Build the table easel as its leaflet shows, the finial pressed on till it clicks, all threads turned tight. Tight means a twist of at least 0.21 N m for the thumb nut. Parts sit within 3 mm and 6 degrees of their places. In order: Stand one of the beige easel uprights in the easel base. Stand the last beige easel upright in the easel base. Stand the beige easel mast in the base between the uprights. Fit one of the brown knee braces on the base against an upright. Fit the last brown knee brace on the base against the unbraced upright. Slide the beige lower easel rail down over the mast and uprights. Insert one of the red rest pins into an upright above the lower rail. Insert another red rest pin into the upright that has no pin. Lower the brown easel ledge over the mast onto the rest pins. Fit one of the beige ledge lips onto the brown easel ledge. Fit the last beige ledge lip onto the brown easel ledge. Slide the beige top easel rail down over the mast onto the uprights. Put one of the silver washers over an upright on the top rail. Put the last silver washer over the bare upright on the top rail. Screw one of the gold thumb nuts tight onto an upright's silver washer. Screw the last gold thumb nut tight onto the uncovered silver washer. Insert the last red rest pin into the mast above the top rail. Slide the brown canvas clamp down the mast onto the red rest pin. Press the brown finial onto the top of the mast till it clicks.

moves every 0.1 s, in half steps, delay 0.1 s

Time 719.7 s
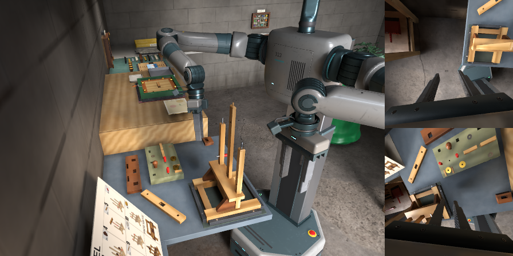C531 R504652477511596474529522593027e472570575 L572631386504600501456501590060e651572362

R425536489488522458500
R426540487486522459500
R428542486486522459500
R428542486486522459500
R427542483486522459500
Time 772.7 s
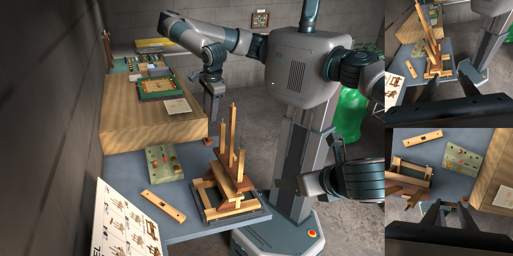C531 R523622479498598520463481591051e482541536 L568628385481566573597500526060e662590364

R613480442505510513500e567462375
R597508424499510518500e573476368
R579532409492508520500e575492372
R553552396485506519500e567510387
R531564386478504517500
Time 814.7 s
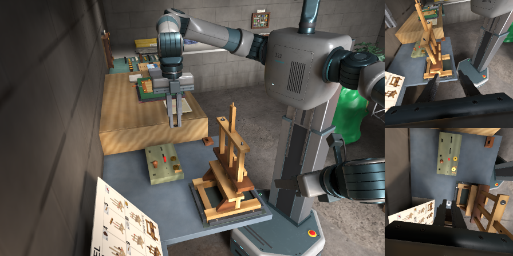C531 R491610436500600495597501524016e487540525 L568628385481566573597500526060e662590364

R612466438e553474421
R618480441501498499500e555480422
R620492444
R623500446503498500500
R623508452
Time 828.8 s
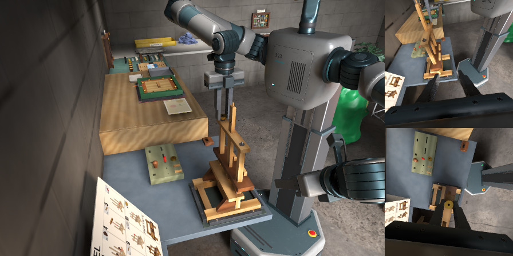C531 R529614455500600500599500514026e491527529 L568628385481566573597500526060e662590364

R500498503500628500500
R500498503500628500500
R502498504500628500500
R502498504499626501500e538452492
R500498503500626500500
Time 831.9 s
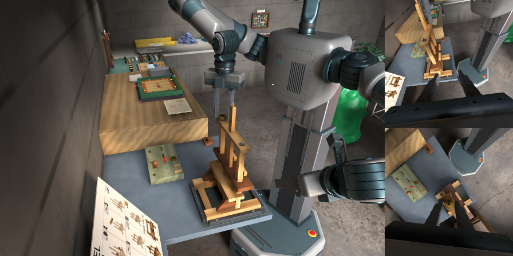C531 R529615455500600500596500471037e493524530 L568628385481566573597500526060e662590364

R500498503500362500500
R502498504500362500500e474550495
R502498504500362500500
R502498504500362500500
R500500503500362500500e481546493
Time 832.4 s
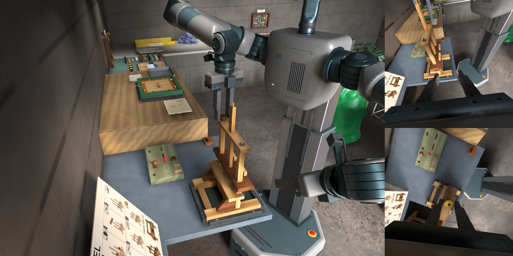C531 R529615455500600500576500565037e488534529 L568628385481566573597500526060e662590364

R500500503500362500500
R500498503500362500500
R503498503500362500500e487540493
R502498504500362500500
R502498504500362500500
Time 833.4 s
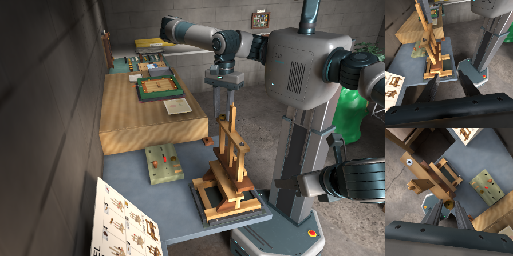C531 R529614455500600500409500542037e483550527 L568628385481566573597500526060e662590364

R500500503500386500500
R502498504499428501500
R502498504
hold
R500498503500498500463
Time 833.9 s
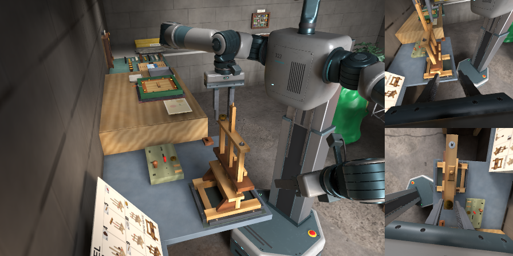C531 R529615455500600500402500482037e482553527 L568628385481566573597500526060e662590364

hold
hold
hold
R502498504500526500500
R502498504500568500500
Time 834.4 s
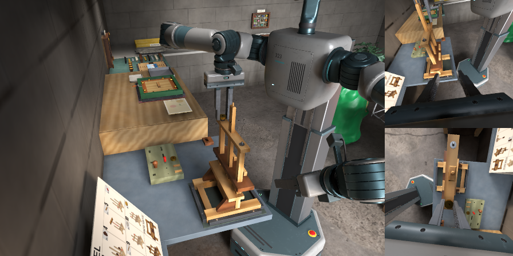C531 R529615455500600500402500482027e482553527 L568628385481566573597500526060e662590364

R502498504500608500500
R502498504500630500500e507472501
R502498504500638500500
R500498503500642500500e509466503
R500498503500642500500
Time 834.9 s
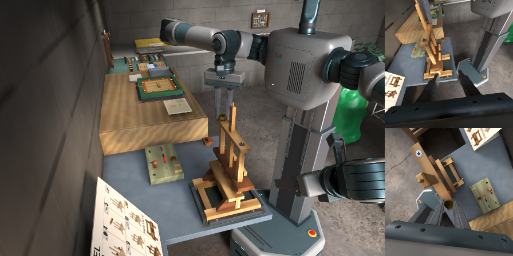C531 R529615455500600500418500558027e483547527 L568628385481566573597500526060e662590364

R500498503500642500500e510464504
R500498503500640500500
R500498503500642500500
R502498504500642500500e513462504
R502498504500642500500
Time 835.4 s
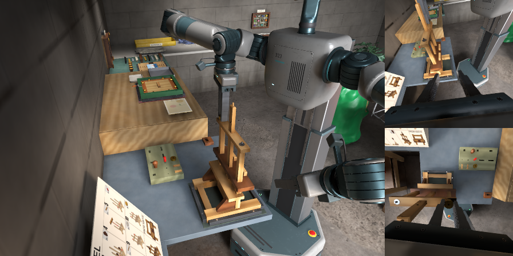C531 R529615455500600500507500600027e486539528 L568628385481566573597500526060e662590364

R502498504500640500500
R500498503500640500500e517460502
R500498503500642500500
R500498503500642500500
R502498504499642501500e524454501
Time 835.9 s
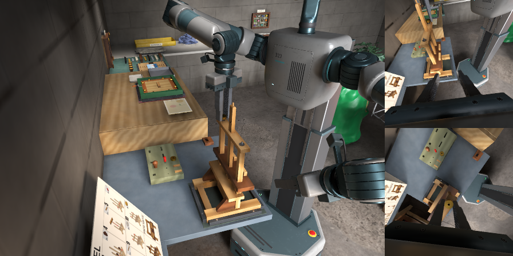C531 R529615455500600500589500546027e490530529 L568628385481566573597500526060e662590364

R502498504499642501500
R500498503499642501500
R500498503500642500500e534450496
R500498503500640500500
R500498503500640500500
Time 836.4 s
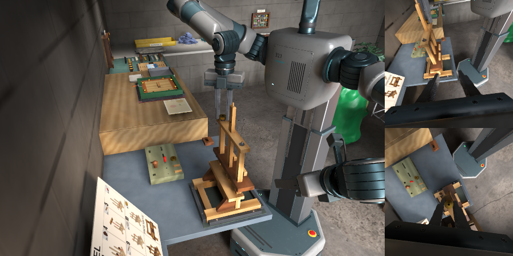C531 R529615455500600500585500447027e496520529 L568628385481566573597500526060e662590364

R500498503500640500500
R499498504500642500500
R500498503500642500500e553444487
R500498503500642500500
R502498504501642501500
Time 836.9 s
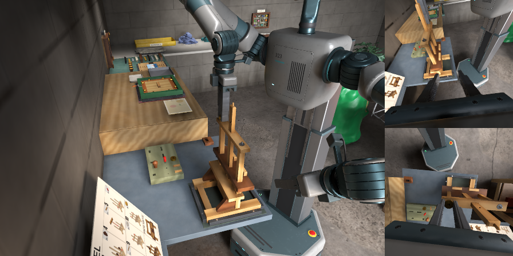C531 R529615455501600500499500400027e506508528 L568628385481566573597500526060e662590364

R502498504501640501500
R499498504501616501500
R499496504500572500500
R499496504500534500500
hold
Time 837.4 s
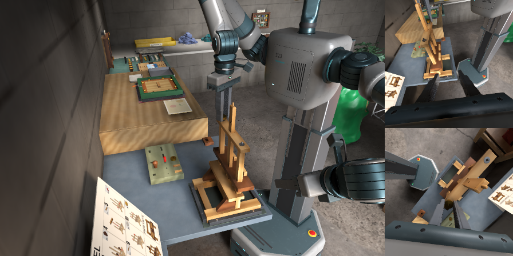C531 R529615455500600500426500432027e516500526 L568628385481566573597500526060e662590364

hold
hold
hold
hold
R503496503
hold
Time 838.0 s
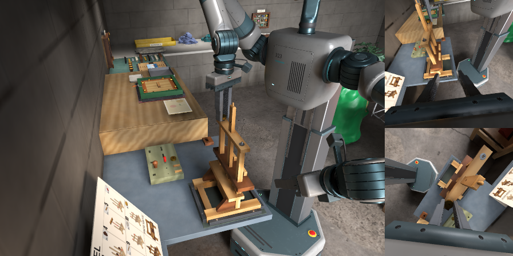C531 R529615455500600500425500434027e516500526 L568628385481566573597500526060e662590364

hold
R503496503500454500511
R502496504500408500500
R500498503500374500500
R499500504500362500500
R500500503500360500500
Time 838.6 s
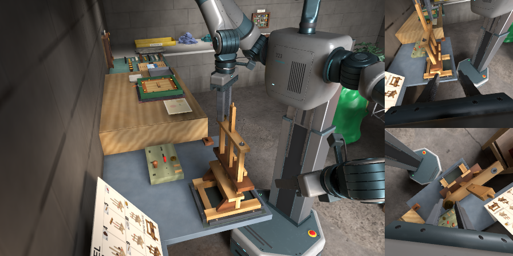C531 R529614455500600500467500406038e508506527 L568628385481566573597500526060e662590364

R500498503499360499500
R500498503499360499500
R500498503499358499500e452558504
R500498503500358500500
R502498504499358501500
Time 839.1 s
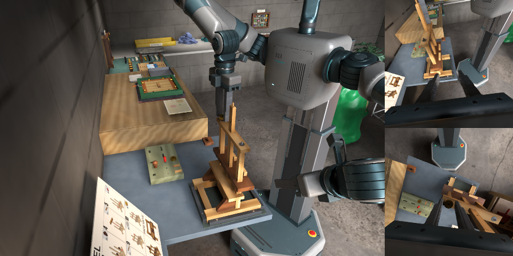C531 R529614455500600500563500423038e497518529 L568628385481566573597500526060e662590364

R502500504500360500500
R502500504500360500500e467556499
R500500503500360500500
R500498503499358499500
R500498503500358500500e476548496
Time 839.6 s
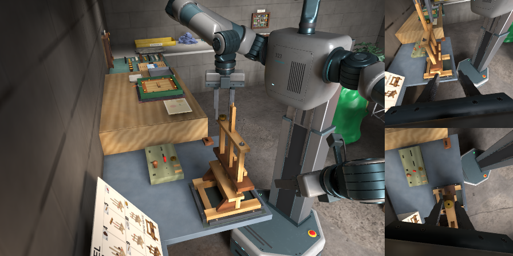C531 R529614455500600500599500514038e490530529 L568628385481566573597500526060e662590364

R502498504500358500500
R502500504500360500500
R502500504500360500500e483544492
R500498503500360500500
R500498503500358500500
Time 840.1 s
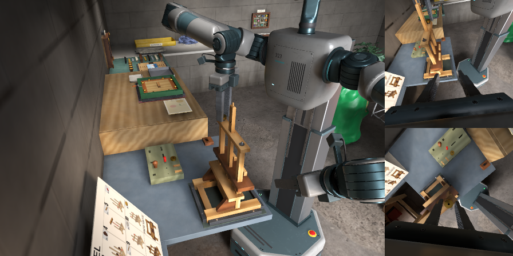C531 R529614455500600500540500592038e486539529 L568628385481566573597500526060e662590364

R502498504500358500500e489542492
R500500503500358500500
R500498503500358500500
R500498503500358500500e491536492
R500498503500360500500
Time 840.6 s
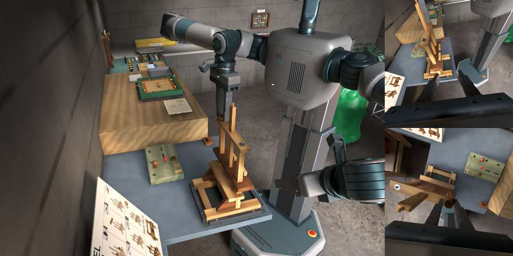C531 R529614455500600500442500581038e483547528 L568628385481566573597500526060e662590364

R502498504500360500500
R502500504500358500500
R502500504500366500500e496532490
R500500503500404500500
R500498503500448500500
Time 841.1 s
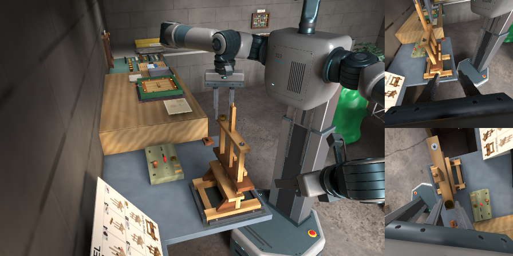C531 R529614455500600500400500495038e482553526 L568628385481566573597500526060e662590364

hold
R502498504499496501463
hold
hold
R500498503500500500500
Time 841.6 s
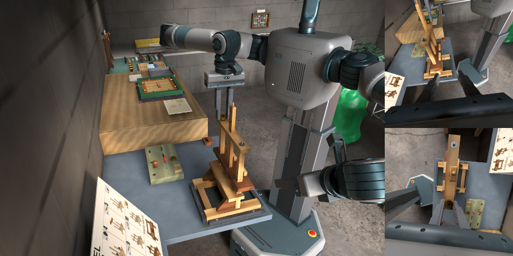C531 R529614455500600500402500481027e482554526 L568628385481566573597500526060e662590364

R500498503500508500500
R500498503500546500500
R500498503500590500500
R502498504500622500500e507474501
R502498504500636500500
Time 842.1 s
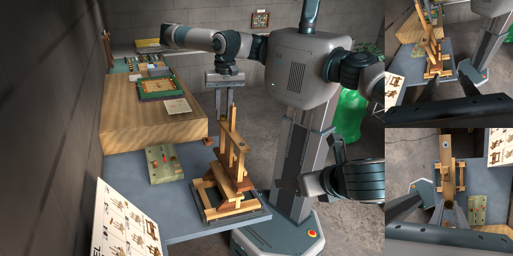C531 R529614455500600500401500511027e483552527 L568628385481566573597500526060e662590364

R502498504500640500500
R500498503500640500500e509468503
R500498503500640500500
R500498503500642500500e511462503
R502498504500642500500
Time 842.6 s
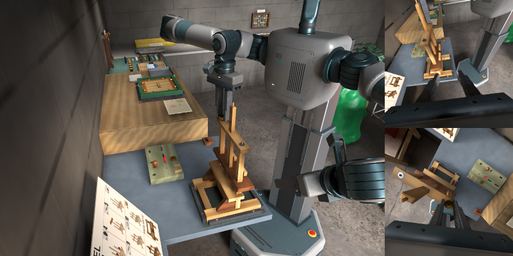C531 R529614455500600500456500590027e484544528 L568628385481566573597500526060e662590364

R502498504500642500500
R502498504500642500500e514462503
R502498504500640500500
R500498503500640500500
R502498504500642500500e520458500
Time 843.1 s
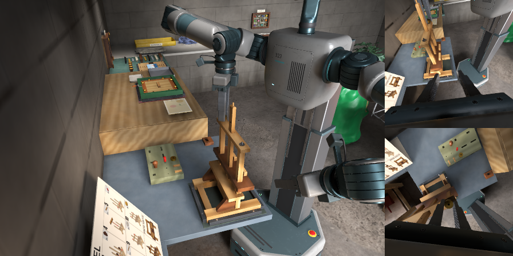C531 R529615455500600500554500584027e487536529 L568628385481566573597500526060e662590364

R502498504500642500500
R502498504500642500500
R502498504500642500500e524456498
R500498503500642500500
R500498503500642500500e531450496
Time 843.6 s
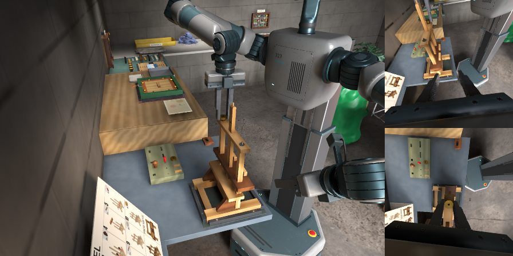C531 R529615455500600500600500497027e492526529 L568628385481566573597500526060e662590364

R500496503500640500500
R500496503500640500500
R500496503500640500500e539448493
R500496503500642500500
R500496503500642500500
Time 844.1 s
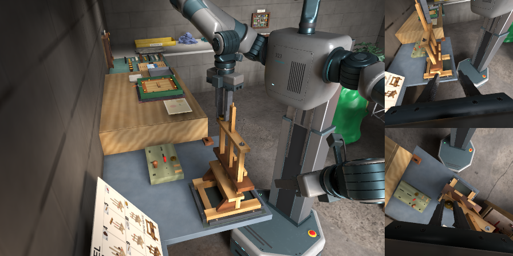C531 R529615455500600500549500413027e500515529 L568628385481566573597500526060e662590364

R502496504499642501500
R502496504499642501500
R502496504501640501500
R500496503501634501500
R500496503500596500500
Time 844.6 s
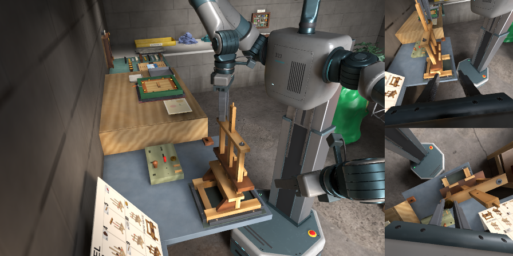C531 R529615455500600500451500413027e511503527 L568628385481566573597500526060e662590364

R499496504500552500500
hold
hold
hold
hold
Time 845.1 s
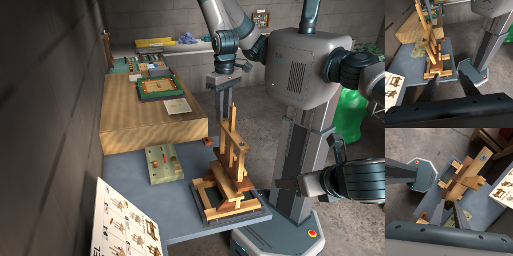C531 R529615455500600500426500433027e514501527 L568628385481566573597500526060e662590364

R503496503500454500510
R503496503500408500500
R502498504500374500500e444552507
R499500504500362500500
R499500504499360501500
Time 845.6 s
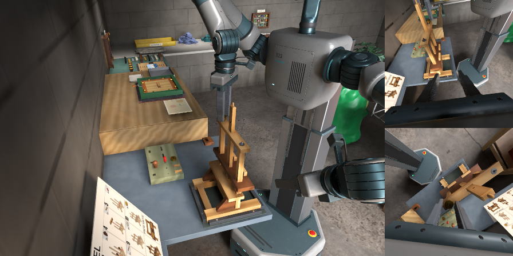C531 R529614455500600500468500405037e506508528 L568628385481566573597500526060e662590364

R500500503499358501500
R500498503500358500500
R502498504500358500500e456558500
R500498503500358500500
R500500503500358500500
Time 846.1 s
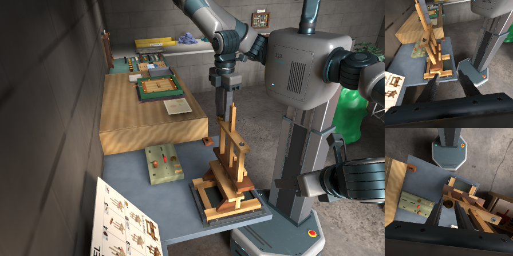C531 R529614455500600500565500424037e496519529 L568628385481566573597500526060e662590364

R500500503500358500500
R500498503500360500500e469554498
R502498504500360500500
R502498504500358500500e476548496
R502500504500358500500
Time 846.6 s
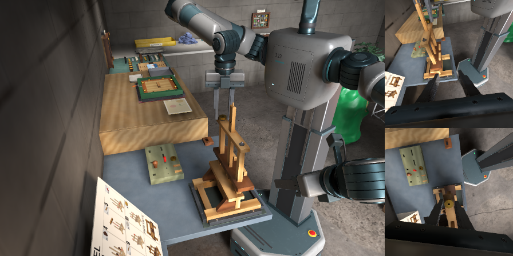C531 R529614455500600500599500516037e490530529 L568628385481566573597500526060e662590364

R502498504500358500500
R500500503500358500500e481546493
R500500503500358500500
R500500503500358500500
R502498504501358499500e486540495
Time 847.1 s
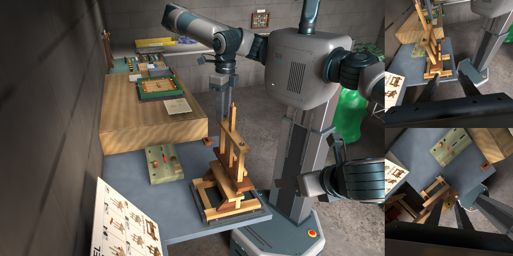C531 R529614455500600500537500593037e486540528 L568628385481566573597500526060e662590364

R502498504500358500500
R500498503500358500500
R502498504500358500500
R500498503500358500500e493538490
R500498503500358500500
